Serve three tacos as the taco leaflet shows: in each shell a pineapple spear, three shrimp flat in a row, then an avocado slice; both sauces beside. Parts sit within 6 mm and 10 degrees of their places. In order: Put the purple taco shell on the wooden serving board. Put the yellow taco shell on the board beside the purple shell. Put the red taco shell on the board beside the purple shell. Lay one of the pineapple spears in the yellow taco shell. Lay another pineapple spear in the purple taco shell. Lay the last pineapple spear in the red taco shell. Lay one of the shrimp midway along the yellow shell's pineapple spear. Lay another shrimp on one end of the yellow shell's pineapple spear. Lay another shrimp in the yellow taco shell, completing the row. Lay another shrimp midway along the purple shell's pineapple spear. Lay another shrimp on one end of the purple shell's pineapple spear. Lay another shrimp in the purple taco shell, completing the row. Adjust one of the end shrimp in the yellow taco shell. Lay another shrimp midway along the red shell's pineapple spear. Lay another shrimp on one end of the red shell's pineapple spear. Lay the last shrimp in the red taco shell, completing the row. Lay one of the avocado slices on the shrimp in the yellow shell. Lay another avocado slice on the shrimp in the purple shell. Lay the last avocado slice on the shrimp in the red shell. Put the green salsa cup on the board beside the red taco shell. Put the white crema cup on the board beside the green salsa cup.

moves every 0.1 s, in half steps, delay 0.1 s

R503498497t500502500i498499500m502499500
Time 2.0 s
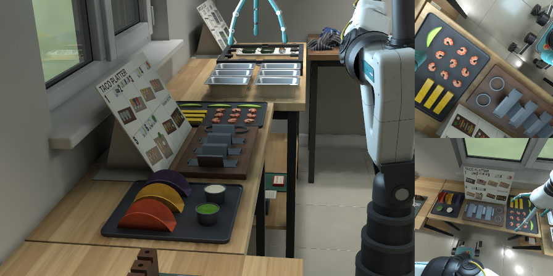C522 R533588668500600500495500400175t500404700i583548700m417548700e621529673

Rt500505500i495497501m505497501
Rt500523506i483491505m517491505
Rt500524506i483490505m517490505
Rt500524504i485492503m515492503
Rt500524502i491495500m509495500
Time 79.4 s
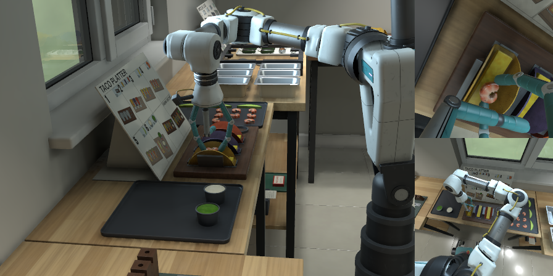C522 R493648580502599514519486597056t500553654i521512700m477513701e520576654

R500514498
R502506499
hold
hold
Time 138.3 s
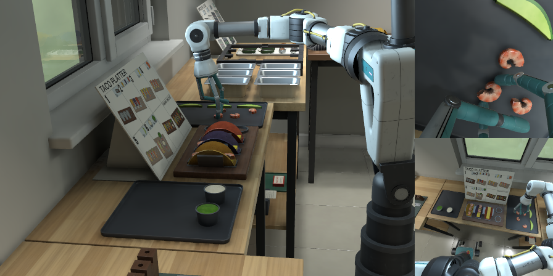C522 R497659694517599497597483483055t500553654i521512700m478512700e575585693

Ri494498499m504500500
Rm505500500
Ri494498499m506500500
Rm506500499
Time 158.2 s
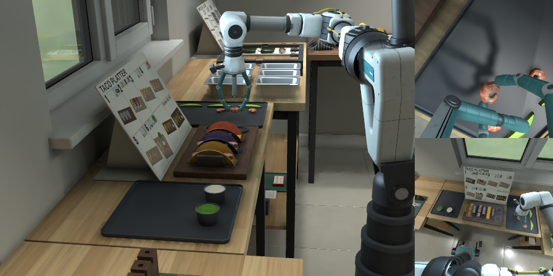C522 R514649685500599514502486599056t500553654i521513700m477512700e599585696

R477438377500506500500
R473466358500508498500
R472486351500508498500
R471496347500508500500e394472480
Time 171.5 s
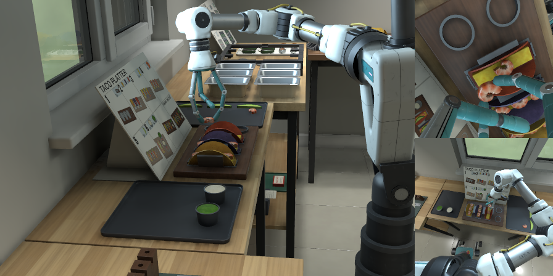C522 R491640630506598483538482409054t500553654i519511700m478512701e561580688

R500534500
R500540500
R502540499
R502534499
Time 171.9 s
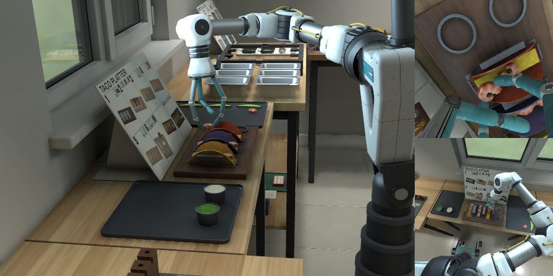C522 R490647630506598483537482409054t500553654i519511700m478512701e561582688

R503524497
R500514498
hold
hold
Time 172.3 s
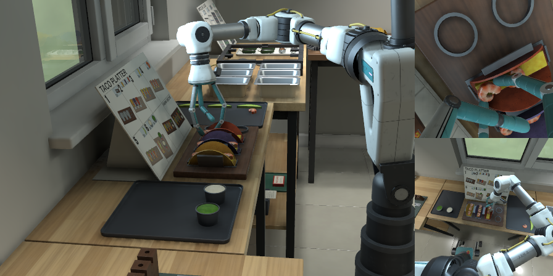C522 R490650630506598483537482409054t500553654i519511700m478512701e562583688

hold
R503498497
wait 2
Ri502501499m497502500
hold
Ri502502499m497502500
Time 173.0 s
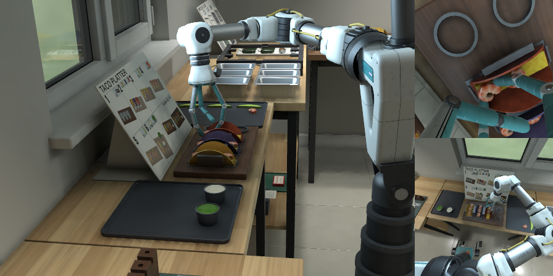C522 R490651630506598483537482409056t500553654i520511700m476513701e562583688

Rm497502500
hold
Rm499501499
Ri500499500
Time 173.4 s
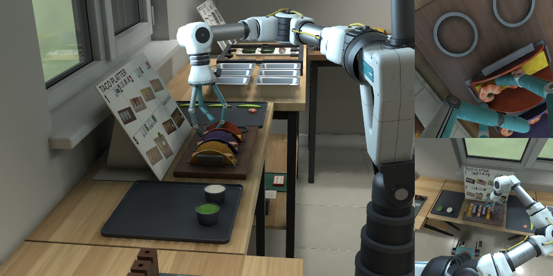C522 R490651630506598483537482409059t500553654i522512699m473515700e562583688

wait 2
R502476499
R502454499
R500438498
R503438497
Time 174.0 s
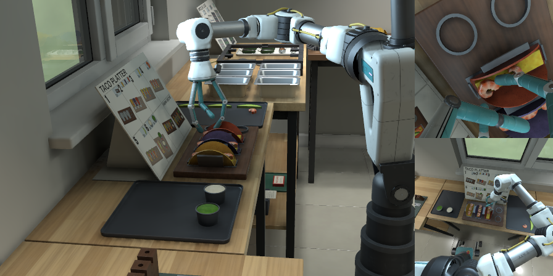C522 R490645630506598483537482409059t500553654i522512699m473515700e562582688

R505456503500496498500
R511476513500488498500
R523490539500468500500
R537496569500446500500
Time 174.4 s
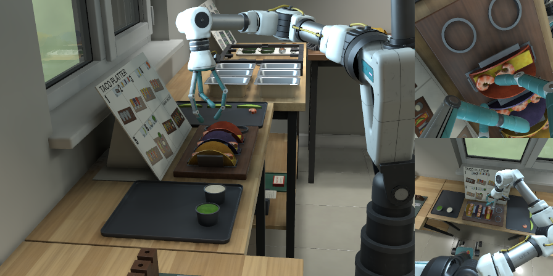C522 R492640633508598484544482412059t500553654i522512699m473515700e563581689

R556500600500422500500
R569506624502406500500
R576514636502396500500
R579520639502390499500
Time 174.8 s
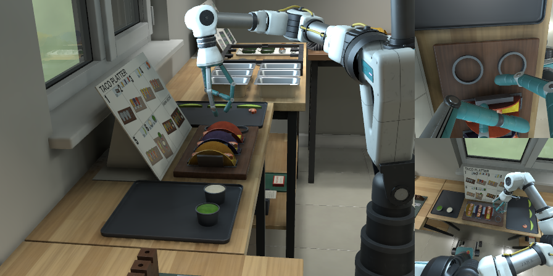C522 R503641653514598490581483445059t500553654i522512699m473515700e575583693

R581528639502388499500
R581532639502388499500
R583534640502388499500
R580534637502390500500
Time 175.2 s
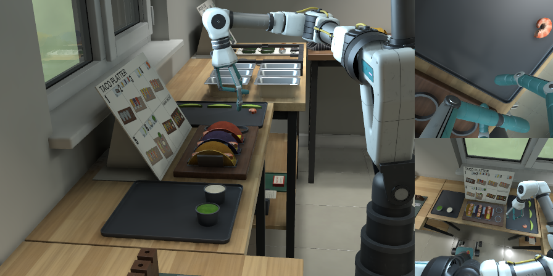C522 R517647678517598501598483507059t500553654i522512699m473515700e591585695

R573532621500402500500
R562528602502418500500
R543520570502442499500
R525514541502464499500
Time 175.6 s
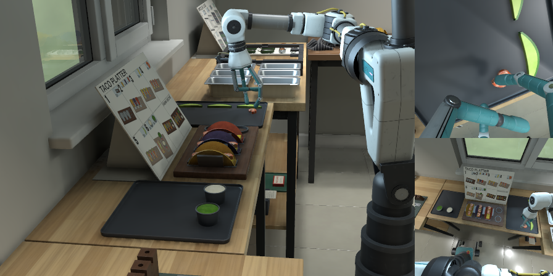C522 R528652698515598509582483554059t500553654i522512699m473515700e606586695

R512506517
Re509510498
hold
hold
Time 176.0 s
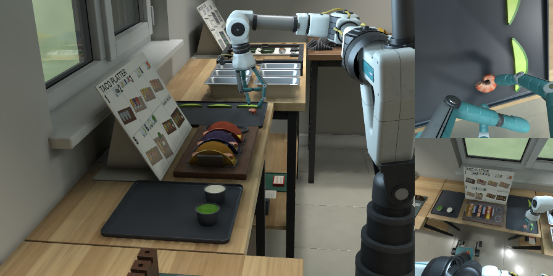C522 R530653701514598511578482560059t500553654i522512699m473515700e608587695

hold
hold
Ri505504500
hold
hold
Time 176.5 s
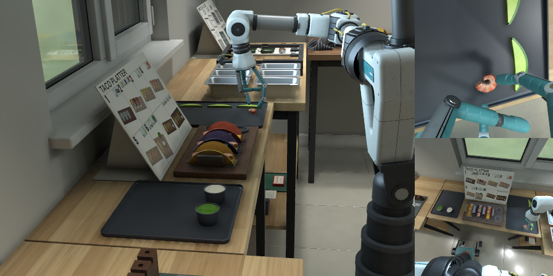C522 R530653701514598511578482560062t500553654i525515699m473515700e608587695

Ri502501500
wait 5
R499506496500500502500
R499516496
R499524496
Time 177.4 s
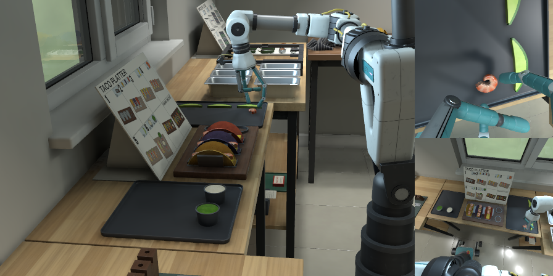C522 R529654700514598511578482560064t500553654i527516699m473515700e608587695

R500526498
R500520498
R502512499
R503504497
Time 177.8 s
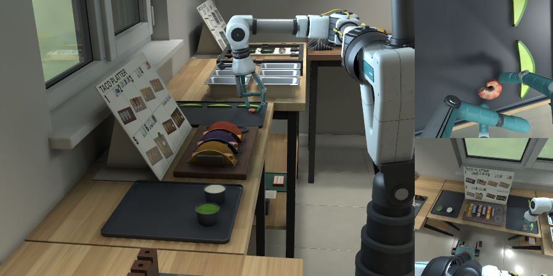C522 R529658700514598511578483560064t500553654i527516699m473515700e608587695

R503500497
hold
hold
Ri498498501m503498501
hold
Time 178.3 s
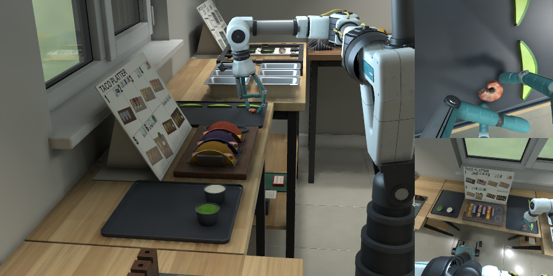C522 R529659700514598511578483560063t500553654i527515700m474515700e609587695

Ri497498501m503498500
R500498498i496498500m505497499
Ri496498500
Ri495498500
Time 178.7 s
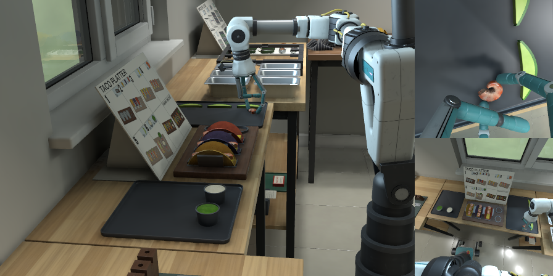C522 R529659700514598511578483560057t500553654i523513700m478512700e608587695

Ri495497499
Ri495497499m502499500
Ri495497499
Ri495497499
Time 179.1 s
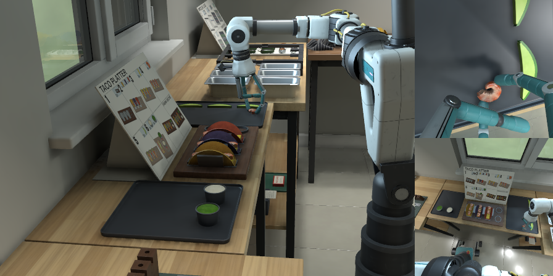C522 R529659700514598511578483560055t500553654i521511700m478512700e608587695

Ri494498499
hold
Rm503499499
hold
R500484498
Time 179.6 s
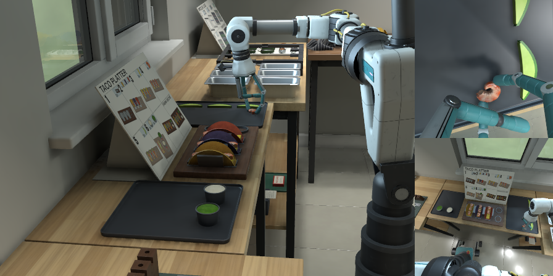C522 R529659700514598511578483560054t500553654i520510700m478512700e608587695

R501458496
R499424485500494502500
R497396468500486500500
R492398438500474500500
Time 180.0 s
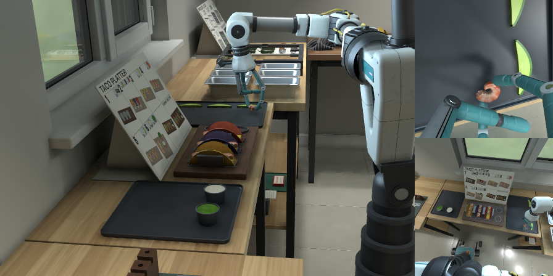C522 R529651699513599511577483561054t500553654i519510700m477511700e608586695

R484426404500458498500
R479458375500446498500
R475482356500436498500
R473492347500432500500
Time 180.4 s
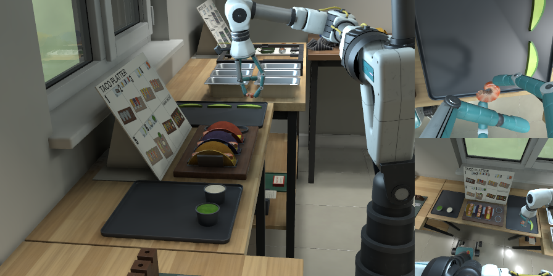C522 R525639683510598514559483579054t500553654i519510700m477511700e601585696

R472498343500430500500
R472498343498430500500
R474498343498432500500e404478489
R474500343498432500500e396472481
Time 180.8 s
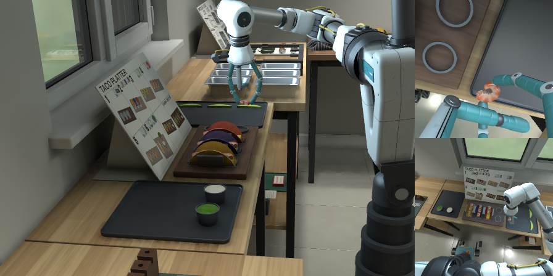C522 R519639657503598518522482596054t500553654i519510700m477511700e585584695

R476498346500432500500e391466473
R477500357500436500500e389476465
R479498374498444500500
R487498402498456500500
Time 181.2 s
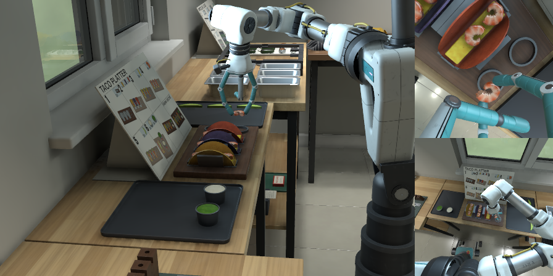C522 R514639631496598518483481597054t500553654i519510700m477511700e564578689

R492498438498472500500
R498498467498484500500
hold
R501498494
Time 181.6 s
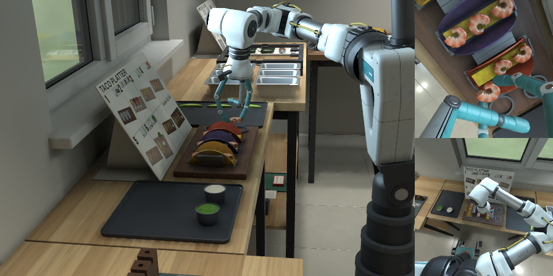C522 R512640620494598517467482593054t500553654i519510700m477511700e557577686

hold
hold
R500508498
R501520496500502500500
R501534496
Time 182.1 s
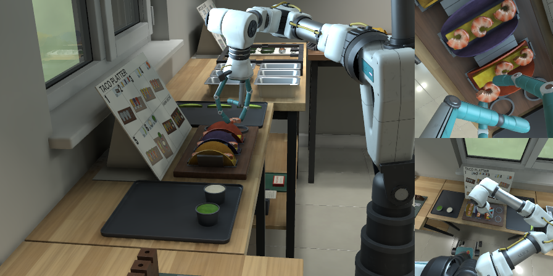C522 R512640620494599516466483592054t500553654i519510700m477511700e557578686

R500542498
R502542499
R502536499
R502524499
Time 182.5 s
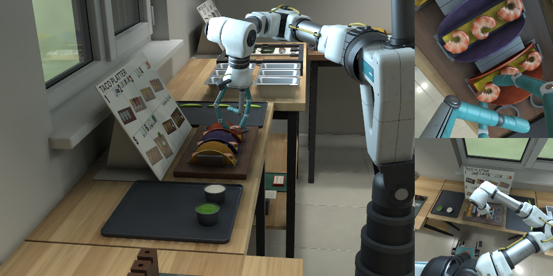C522 R512648620494599516467483593054t500553654i519510700m477511700e557581686

R503514497
hold
hold
hold
